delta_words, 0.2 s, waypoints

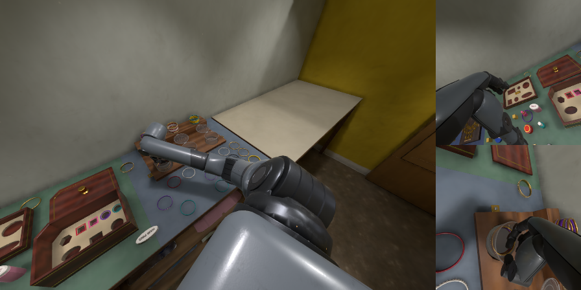R -265 582 501, 42 89 18, -90 38 21, 3, tips 17 33 107, 25 60 108, 6 44 74, -13 40 66. L -554 247 -18, 0 100 0, 81 0 -59, 96, tips 17 13 122, 29 -106 123, 6 -107 125, -18 -107 121. Base. Head -54 43. Camera 630, 0 68 73, 100 0 0

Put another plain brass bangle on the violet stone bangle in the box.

R up 3 open 3t500499500i500503500m500500500r500500500 L right 0 B500500500
